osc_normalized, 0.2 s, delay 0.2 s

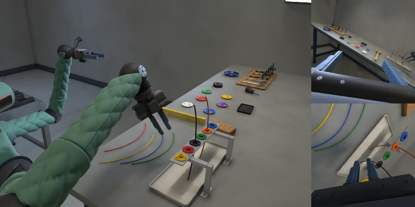R 398 -635 986, 23 -46 -86, 82 -38 42, 20. L 706 59 1066, 47 -88 -7, -87 -48 15, 110. Camera -203 -1061 1408, 72 56 -41, 62 -78 2

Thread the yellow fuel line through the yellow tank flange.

[-0.017, 0.077, -0.042, 0.143, -0.111, -0.138, 0.63, 0.000, 0.000, 0.000, 0.000, 0.000, 0.000, -1.00]
